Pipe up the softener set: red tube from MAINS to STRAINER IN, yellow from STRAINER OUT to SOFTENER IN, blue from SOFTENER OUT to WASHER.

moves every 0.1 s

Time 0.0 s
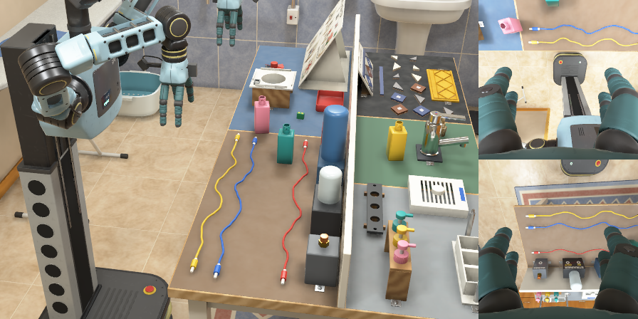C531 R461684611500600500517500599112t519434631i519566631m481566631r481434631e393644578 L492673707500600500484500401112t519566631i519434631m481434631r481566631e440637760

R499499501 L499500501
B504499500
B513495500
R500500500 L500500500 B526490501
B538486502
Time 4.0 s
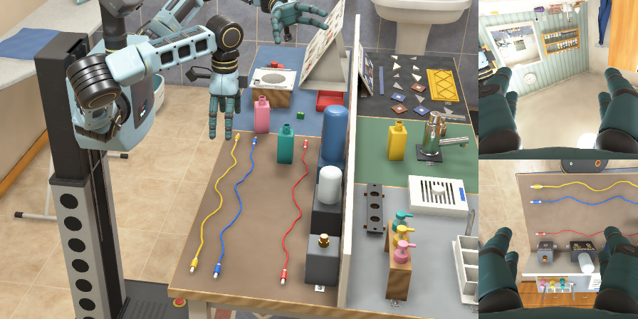C531 R491684594500600500516500599112t519434631i519566631m481566631r481434631e426643562 L542649659538501407592495538112t519566631i519434631m481434631r481566631e472653766

L569566579453438594500e491532533
L547601586458438595500e489533532
L521626591467439593500e488534530
L501635601480439584500e486533528
L488630613496442573500e485532525
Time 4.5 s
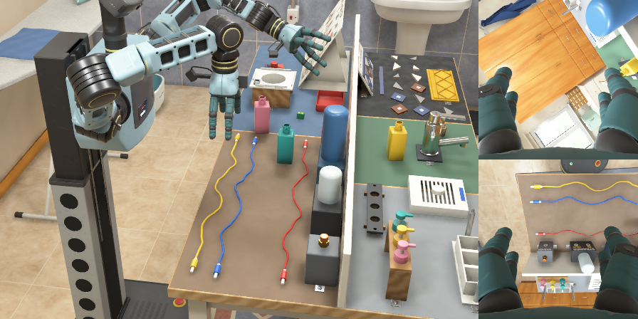C531 R491684594500600500516500599112t519434631i519566631m481566631r481434631e426643562 L557688693579541454490583555112t519566631i519434631m481434631r481566631e468666778

L474620621510449565500e484530522
L457606619517457561500e484528519
L440591609519466559500e484527517
L427573596518472557500
L423553583512474553500
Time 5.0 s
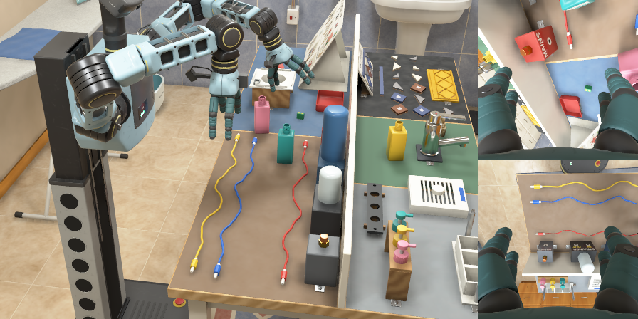C531 R491684594500600500516500599112t519434631i519566631m481566631r481434631e426643562 L538725736537593500415534541112t519566631i519434631m481434631r481566631e462678786

R502501501 L432531567504472542500
L449513549498470529500e478515511
L466502533495472518500
L479498521494476512500
L487498514495481508500
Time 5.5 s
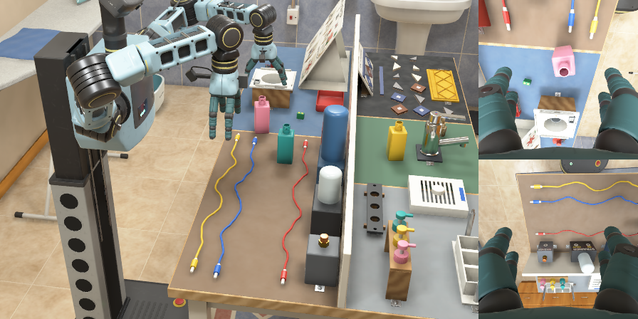C531 R491684594500600500516500599112t519434631i519566631m481566631r481434631e426643562 L519730752504600503400503508112t519566631i519434631m481434631r481566631e454684790

L492500509496487505500
L496501505
hold
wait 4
L502502501
L503503502
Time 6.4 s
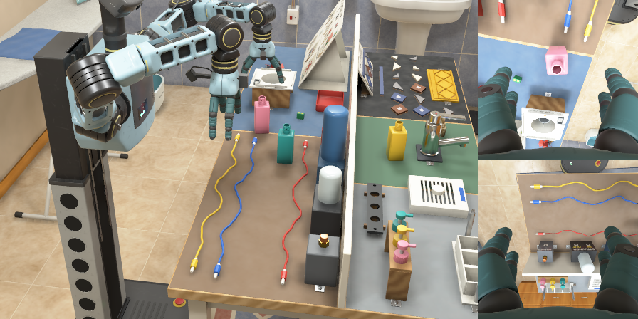C531 R491684594500600500516500599112t519434631i519566631m481566631r481434631e426643562 L517729754500600500400500499112t519566631i519434631m481434631r481566631e453686791

hold
hold
L503502501
hold
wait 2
L501516501500499501500t500494500i500506500m500506500r500494500
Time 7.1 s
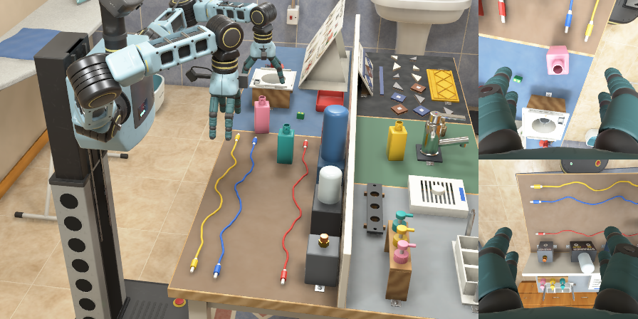C531 R491684594500600500516500599112t519434631i519566631m481566631r481434631e426643562 L518730754500600500400500499112t519566631i519434631m481434631r481566631e453686791

L501529500t500488500i500512500m500512500r500488500
L501537500t500488500i500512500m500512500r500488500
L502535501t500489500i500511500m500511500r500489500
L501526501t500489500i500511500m500511500r500489500
Lt500489500i500511500m500511500r500489500
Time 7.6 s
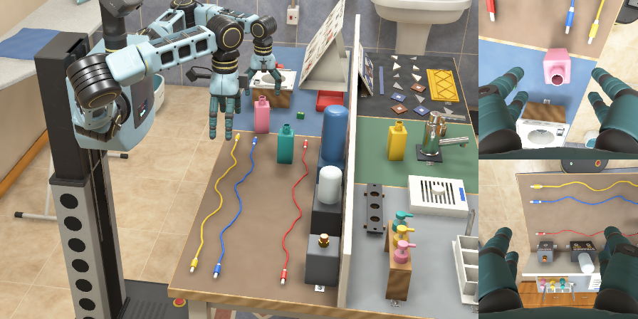C531 R491684594500600500516500599112t519434631i519566631m481566631r481434631e426643562 L518741754500600500400500498081t519547631i519451631m481451631r481549631e453688791

Lt500496500m500508500
Lt500480498i500532496m500532496r500468496
Lt500495500i500508500m500508500r500492500
Lt500478496i500532492m500532492r500468492
Lt500508500i500487500m500487500r500513500
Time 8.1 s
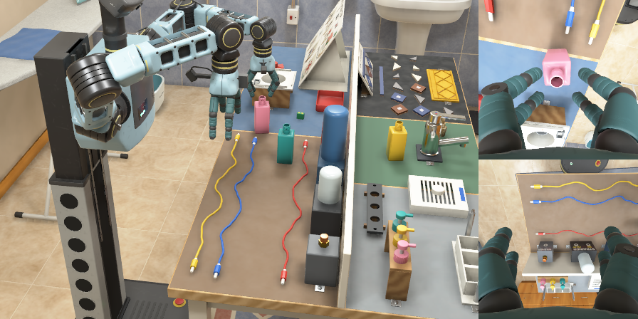C531 R491684594500600500516500599112t519434631i519566631m481566631r481434631e426643562 L517742754500600500400500498035t519528630i519478629m481477629r481523629e453688791

hold
hold
hold
hold
L504513503499497500500
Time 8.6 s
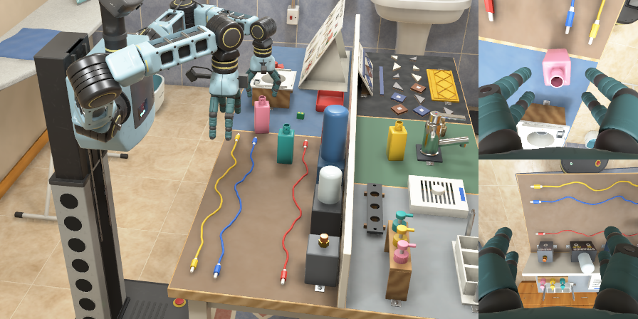C531 R491684594500600500516500599112t519434631i519566631m481566631r481434631e426643562 L517742754500600500400500498067t519541631i519459631m481459631r481541631e453688791

L505524506499494500500
L505532506499493500500
L503533504
L502532502
L501530501t500494500i500507500m500507500r500493500e498508501
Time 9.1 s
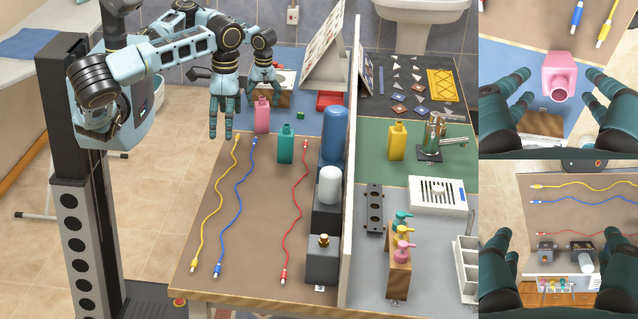C531 R491684594500600500516500599112t519434631i519566631m481566631r481434631e426643562 L518752755500600499400500492067t519541631i519458631m481458631r481542631e453689791

Re495503498 L502528501t500488500i500513500m500513500r500487500e498509501
L502525501t500488500
L502518501t500488500i500512500m500512500r500488500
Lt500499500i500502500m500502500r500498500
Lt500497499i500507499m500506499r500494499
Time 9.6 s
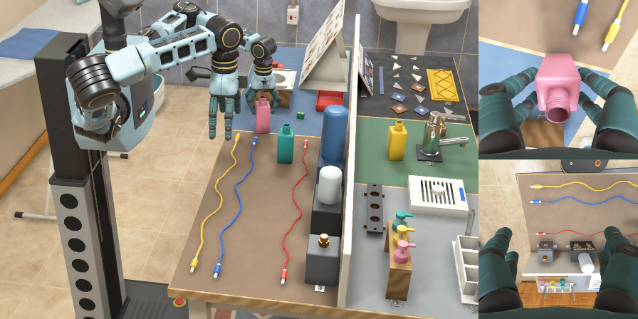C531 R491684594500600500516500599112t519434631i519566631m481566631r481434631e426644562 L518759755500600499400500491047t519531631i519468631m481468631r481532631e454691791

Lt500493499i500512498m500512498r500489498
Lt500492498i500514497m500513497r500487497
L501504501
Li500512498
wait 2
L506500505500505500500
L511497510500510500500
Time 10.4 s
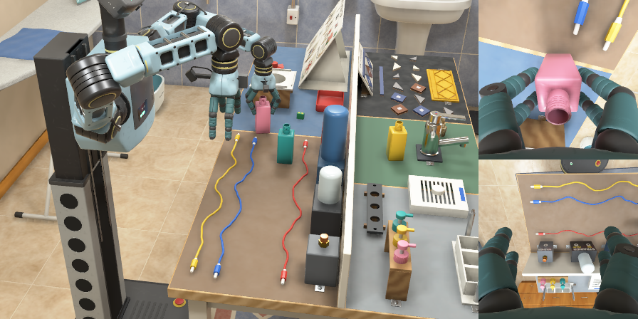C531 R491684594500600500516500599112t519434631i519566631m481566631r481434631e426644562 L519759755500600499400500493045t519530630i519469631m481470631r481531631e454691791

L517496515500515500500
L519498517500517500500
L518503515500516500500
L515507513500513500500
L511508509500509500500
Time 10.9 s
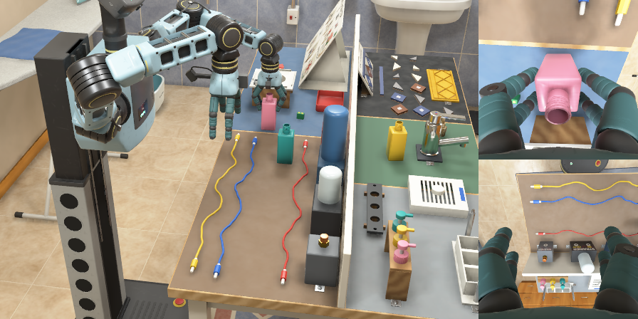C531 R491684594500600500516500599112t519434631i519566631m481566631r481434631e426644562 L525759761500600499401500513045t519530630i519469631m481470631r481531631e457689790

hold
hold
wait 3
Lt500496500i500506499m500506499r500494499
Lt500499500i500499500m500499500r500499500
Lt500502500i500498500m500498500r500502500
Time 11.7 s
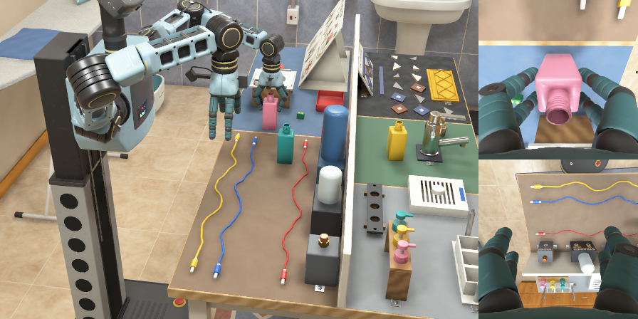C531 R491684594500600500516500599112t519434631i519566631m481566631r481434631e426644562 L526759762500600499401500516047t519531631i519468631m481468631r481532631e458689789

Lt500504500i500496500m500496500r500504500
Lt500511500i500490500m500490500r500510500
Lt500510500m500490500r500510500
Lt500507500r500507500
Lt500502500i500497500m500497500
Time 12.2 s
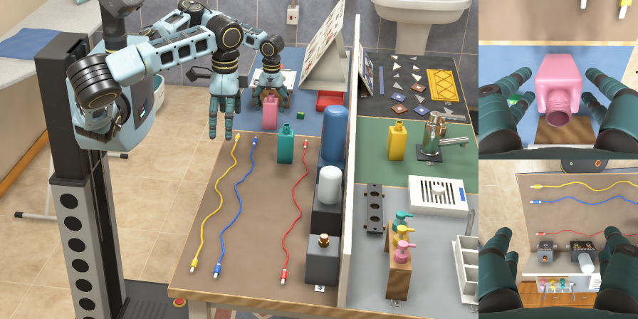C531 R491684594500600500516500599112t519434631i519566631m481566631r481434631e426644562 L526760762500600499401500516068t519542631i519458631m481458631r481542631e458689789

hold
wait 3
L501492501
L502481501
L502471500
L501466498
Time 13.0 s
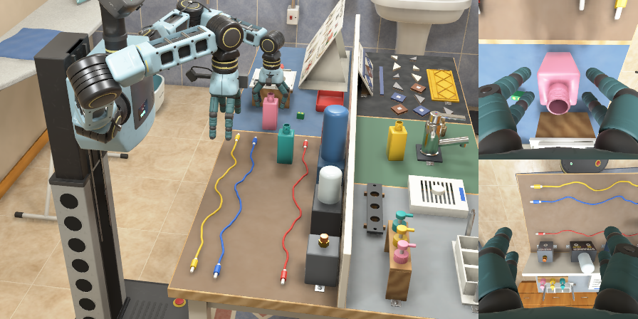C531 R491684594500600500516500599112t519434631i519566631m481566631r481434631e426644562 L526755762500600499401500516068t519542631i519458631m481458631r481542631e457689790

L502459489500499500500
L502456478501498501500
L504461460501497501500
L505473444500497501500
L508486432500496500500
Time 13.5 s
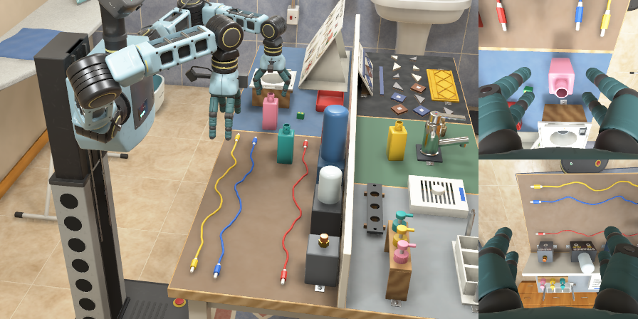C531 R491684594500600500516500599112t519434631i519566631m481566631r481434631e426644562 L526740752500600500401500514068t519542631i519458631m481458631r481542631e461685788

L511495427500496500500
L515499425500496500500
L519502425499496500500
L521504426499497500500e545483456
L521508429499497500500e541485454
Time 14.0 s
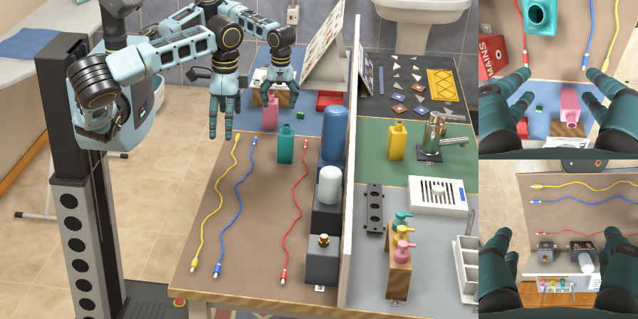C531 R491684594500600500516500599112t519434631i519566631m481566631r481434631e426644562 L532738724500600501400500508068t519542631i519458631m481458631r481542631e477678775

L516512439499497500500
L511515453
L506513471
hold
hold
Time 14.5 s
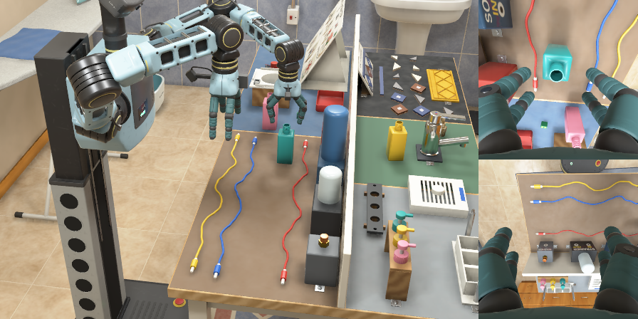C531 R491684594500600500516500599112t519434631i519566631m481566631r481434631e426643562 L536742706500600501400499506068t519542631i519458631m481458631r481542631e487676763

hold
L502502500
hold
L502502500500501500500
L503505500500506500500
L504509499500512500500
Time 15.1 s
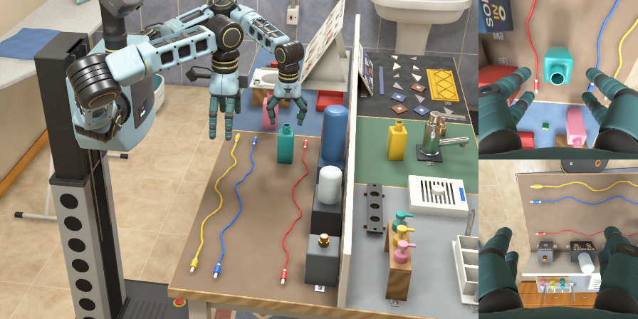C531 R491684594500600500516500599112t519434631i519566631m481566631r481434631e426643562 L536742706500600500400500508068t519542631i519458631m481458631r481542631e488676763

L504519499499514500500
L504528499499513500500
L503536500499509500500
L503539501t500493500i500506500m500507500r500493500e504510497
L502537501t500487500i500512500m500513500r500487500
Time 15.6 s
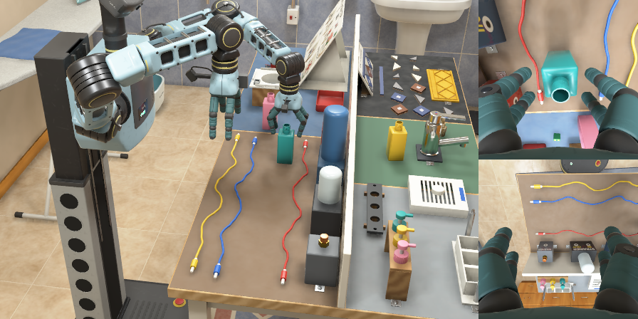C531 R491684594500600500516500599112t519434631i519566631m481566631r481434631e426643562 L537753705500600500402500522062t519539631i519460631m481461631r481539631e489680762

L501532501500501500500t500487500i500512500
L501522500t500488500i500512500m500512500r500488500
Lt500499500i500502500m500501500r500499500
Lt500498499i500507499m500506499r500494499
Lt500494499i500512498m500512498r500489498
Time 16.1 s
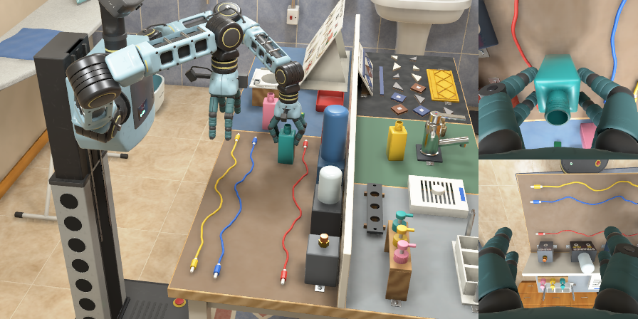C531 R491684594500600500516500599112t519434631i519566631m481566631r481434631e426643562 L537759705500600500403500523047t519530631i519468631m481469631r481531631e490682761

L502504501t500492498i500514497m500514497r500487497
hold
Lm500512498
Lt500493499r500488498
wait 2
L488500505500497500500
L476497508500495500500
L469500509500494500500
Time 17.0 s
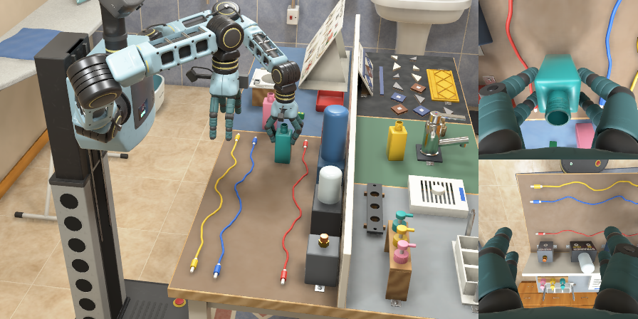C531 R492684594500600500516500599112t519434631i519566631m481566631r481434631e426643562 L533759706501600500402501520045t519530630i519469631m481470631r481531631e489682763

L470503509500494501500
L479505506500496501500
hold
L497504502
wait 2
Lt500496499i500506499m500506499r500494499
Lt500501500i500501500m500501500r500501500
